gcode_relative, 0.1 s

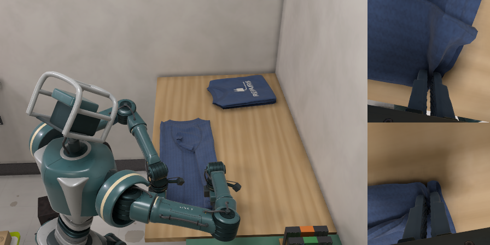R 425 -272 817, 0 1 -100, -70 -71 0, 7. L 273 -116 817, 0 0 -100, -70 -71 0, 6. Base. Camera -427 -987 2079, 56 57 -60, 70 -71 -3

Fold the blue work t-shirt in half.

T1 G91 G1 X0.1 Y0.4 Z0.5 A0.0 B0.0 C0.0 S5.2
T2 G91 G1 X0.0 Y0.0 Z0.0 A0.0 B0.0 C0.0 S5.0
